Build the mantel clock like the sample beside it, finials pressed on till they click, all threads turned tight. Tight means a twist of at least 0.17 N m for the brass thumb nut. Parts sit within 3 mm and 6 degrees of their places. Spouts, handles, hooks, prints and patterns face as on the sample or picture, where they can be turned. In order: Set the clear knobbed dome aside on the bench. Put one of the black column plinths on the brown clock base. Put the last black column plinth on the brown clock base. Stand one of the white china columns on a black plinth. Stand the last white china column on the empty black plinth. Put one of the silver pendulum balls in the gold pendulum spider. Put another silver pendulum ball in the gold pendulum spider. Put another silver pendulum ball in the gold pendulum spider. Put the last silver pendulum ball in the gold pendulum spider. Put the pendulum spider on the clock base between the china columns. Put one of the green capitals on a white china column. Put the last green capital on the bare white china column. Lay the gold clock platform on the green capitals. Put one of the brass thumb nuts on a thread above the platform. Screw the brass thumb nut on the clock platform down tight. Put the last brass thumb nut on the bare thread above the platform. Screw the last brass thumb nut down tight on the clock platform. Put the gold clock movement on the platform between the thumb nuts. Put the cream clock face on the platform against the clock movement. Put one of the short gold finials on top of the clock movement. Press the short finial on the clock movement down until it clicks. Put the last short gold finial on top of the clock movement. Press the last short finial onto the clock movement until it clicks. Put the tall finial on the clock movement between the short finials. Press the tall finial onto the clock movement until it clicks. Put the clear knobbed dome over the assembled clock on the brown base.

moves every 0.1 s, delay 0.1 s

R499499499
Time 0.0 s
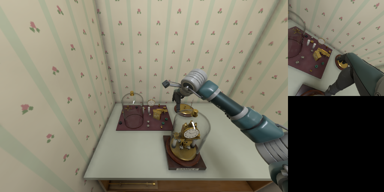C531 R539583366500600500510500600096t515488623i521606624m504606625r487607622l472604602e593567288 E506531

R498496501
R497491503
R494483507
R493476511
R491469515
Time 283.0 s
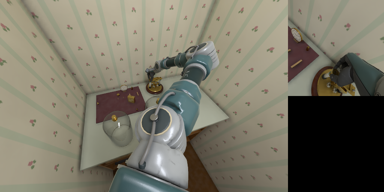C549 R506640426500600500451500587008t519531624i516563625m507545570r490541564l478540557e550547341 E427549

Rt497494500i499507500
Rt496496500i503505500
Rt491499500i508501500
Rt486503500i513496500
Rt485507500i513493500
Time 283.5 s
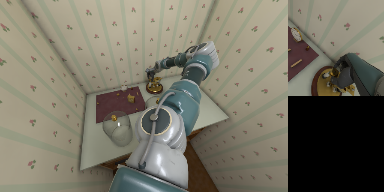C549 R506640426500600500452500587016t510526624i521569625m507545570r490541564l478540557e550547342 E427549

Rt492508500i508492500
Rt502512499i500489498
Rt509518497i493485495
Rt512518496i492483494
Rt513512498i494490496
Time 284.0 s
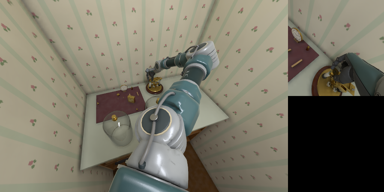C549 R506640426500600500452500588001t504535625i528557624m507545570r490541564l478540557e550547342 E427549

Rt512511497i494490496
Rt512512496
Rt512514495i494489495
Rt512516495i494488495
Rt512517494
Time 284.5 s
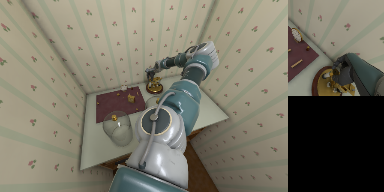C549 R506640426500600500451500587006t509532625i524559625m507545570r490541564l478540557e550547342 E427549

Ri496487494
Rt508519493i497486494
Rt506519493
Rt499497499i497504500
Rt497494500i499507501
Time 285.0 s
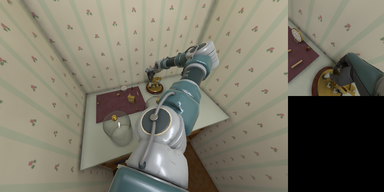C549 R505640426500600500451500587007t519532624i516562625m507545570r490541564l478540557e550547342 E427549

Rt496494500i501507501
Rt492497500i505504500
Rt488501500i511499500
Rt485506500i514495500
Rt489508500i511493500
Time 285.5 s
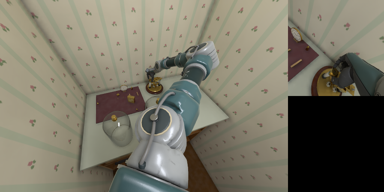C549 R506640426500600500452500587015t508527624i523568625m507545570r490541564l478540557e550547342 E427549

Rt497510500i503491499
Rt506515498i495486497
Rt511518496i492483494
Rt514512498i494488496
Ri494489496
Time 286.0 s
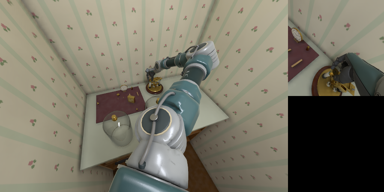C549 R506640426500600500452500588001t504535625i528557624m507545570r490541564l478540557e550547342 E427549

Rt512512497
Rt512514496i494489495
Rt511515494i494488494
Rt511516494i494488494
Rt510517493i495487494
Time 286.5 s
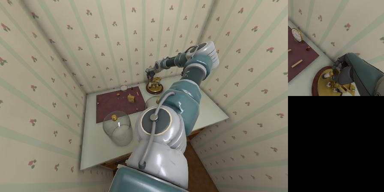C549 R506640426500600500451500587006t511531625i523560625m507545570r490541564l478540557e550547342 E427549

Rt508518493i496486495
Rt507518493i498486495
Rt499498500i497504501
Rt497494500i498507500
Rt496493500i499508500
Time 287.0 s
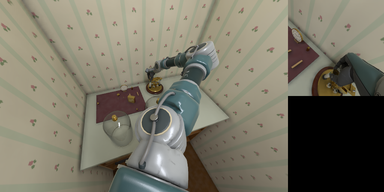C549 R505640426500600500451500587008t519531624i516563625m507545570r490541564l478540557e550547342 E427549

Rt494496500i503505500
Rt490500500i509501500
Rt485504500i513496500
Rt486507500i513493500
Rt493509500i506492500
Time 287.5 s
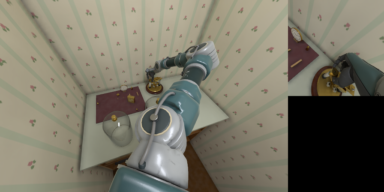C549 R506640426500600500452500587013t504528625i526567625m507545570r490541564l478540557e550547342 E427549

Rt503513499i498488498
Rt510518497i492484495
Rt512518496i492484494
Rt513512497i494489496
Rt513512497
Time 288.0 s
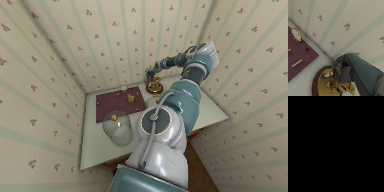C549 R506640426500600500452500587002t504534625i527557624m507545570r490541564l478540557e550547342 E427549

Rt513513496i495489495
Rt512515495i495489495
Rt511516494i494488494
Rt511517494
Rt510518493i496487494
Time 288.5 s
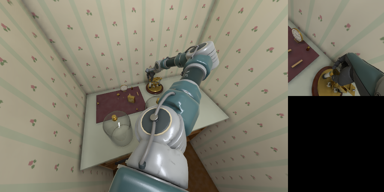C549 R505640426500600500451500587006t512531625i521560625m507545570r490541564l478540557e550547342 E427549

Ri498486495
hold
Rt499511496i499491497
Rt497499499i499501500
Rt496493500i498508501
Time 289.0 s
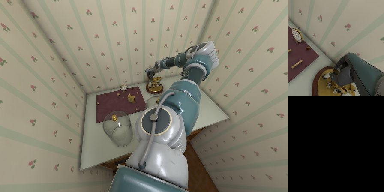C549 R505640426500600500451500587007t519532624i516562625m507545570r490541564l478540557e550547342 E427549

hold
Ri499505500
hold
hold
hold
